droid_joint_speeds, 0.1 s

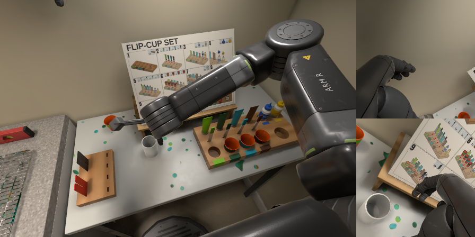R joints 97 25 -109 125 51 -88 114, 397 -58 159, 0 -1 -100, 99 -15 0, 70, tips 15 4 124, 24 89 125, 7 90 126, -10 40 66, -21 39 60. L joints 106 12 -55 61 56 -105 38, 582 92 514, 0 0 -100, -100 0 0, 96, tips 15 12 123, 21 -106 124, 4 -106 125, -13 -107 122, -28 -104 102. Torso joints 351. Base. Head -17 50. Camera 71 -23 618, 61 -19 -77, -29 -96 0

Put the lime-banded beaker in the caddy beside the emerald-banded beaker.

[-0.02, -0.51, 0.06, -0.69, 0.07, 0.39, -0.47, 0.27, 0.000, 0.000, 0.000, 0.000, 0.000, 0.000, 0.000, 0.000, 0.000, 0.000, 0.000, 0.000, 0.000, 0.000, 0.000, 0.04, -0.02, 0.00, -0.05, 0.00, -0.01, -0.02, 0.00, 0.000, 0.000, 0.000, 0.000, 0.000, 0.000, 0.000, 0.000, 0.000, 0.000, 0.000, 0.000, 0.000, 0.000, 0.000, -0.016, 0.000, 0.000, 0.00, 0.00, 0.00]
